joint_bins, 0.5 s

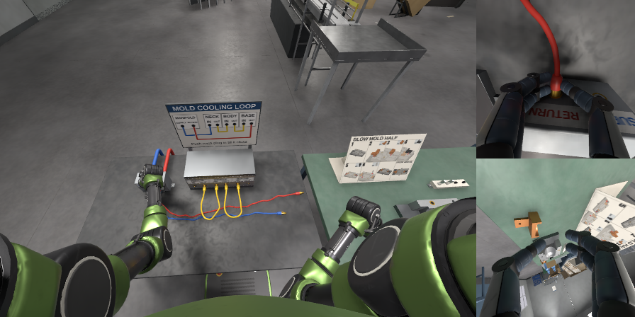R joints 48 -15 119 -37 -93 -41, 278 -565 210, 33 -58 -74, 94 11 34, 30, tips 0 -24 145, 12 23 147, -12 23 147. L joints 17 14 69 -36 -70 -97, 541 420 63, 9 -5 -100, 1 100 -5, 11, tips 0 15 144, 12 -13 146, -12 -13 146. Torso joints 822. Base. Camera 103 -3 977, 57 -3 -82, -6 -100 0

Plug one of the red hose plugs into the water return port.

129 127 129 128 129 127 60 128 128 128 128 128 128 128 128 128 128 127 130 128 128 128 1 128 139 136 128 118 134 128 118 135 128 128 128 128
